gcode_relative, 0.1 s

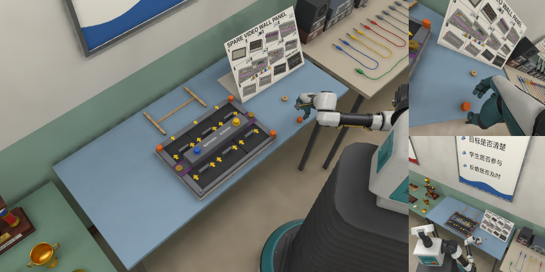R 290 -424 68, 0 0 -100, 50 -86 0, 40, tips 15 19 124, 24 75 125, 6 75 125, -10 40 66, -21 39 59. Base. Camera 357 678 1367, 19 -53 -82, -95 -33 -1

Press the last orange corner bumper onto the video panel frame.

G91 G1 X0.0 Y-0.4 Z-10.7 A0.0 B0.0 C0.0 S40.6
